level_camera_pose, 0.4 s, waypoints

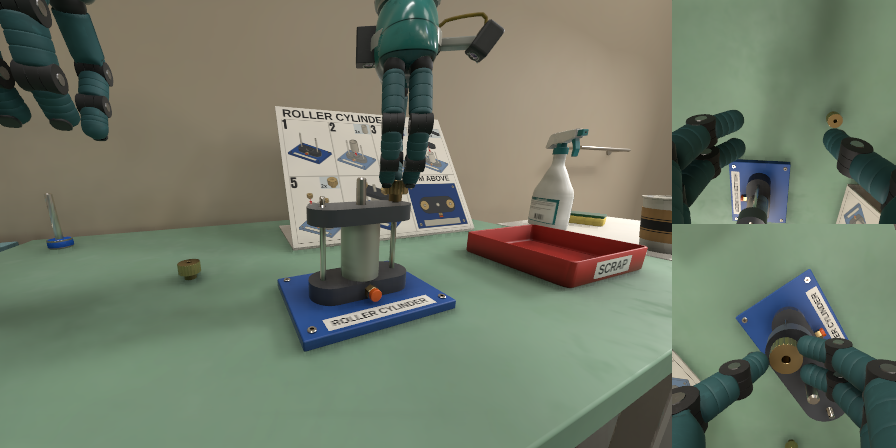R 65 3 267, -1 100 1, -12 1 -99, 21, tips 0 -20 145, 12 18 146, -12 19 146. L -200 -41 197, -1 100 -1, -39 0 92, 57, tips 0 38 145, 12 -37 146, -12 -36 146. Base. Head 1 13. Camera 140, 0 22 98, 100 0 0
R516501317499600501488501401021t500500500i500500500m500500500 L450490299499600499461500592057t500500500i500500500m500500500 B500500500 E500500

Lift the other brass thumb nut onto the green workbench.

R516501317499600501411499454024t500499500i500502500
